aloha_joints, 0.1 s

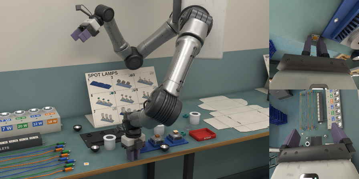R joints 45 4 -31 114 28 -94 19, 555 8 493, 63 50 -60, 56 -82 -10, 94. L joints 24 49 -82 107 33 -65 20, 273 239 12, 0 0 -100, -76 -65 0, 19. Torso joints 533. Base. Camera 168 1526 746, 8 -95 -31, -100 -8 1
[0.422, 0.856, -1.439, 1.870, 0.581, -1.132, 0.342, 0.20, 0.779, 0.066, -0.535, 1.991, 0.483, -1.636, 0.328, 1.00, 0.533, 0.000, 0.000, 0.000]

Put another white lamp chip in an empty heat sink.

[0.425, 0.862, -1.438, 1.885, 0.583, -1.143, 0.345, 0.16, 0.779, 0.066, -0.535, 1.991, 0.482, -1.636, 0.328, 1.00, 0.533, 0.000, 0.000, 0.000]
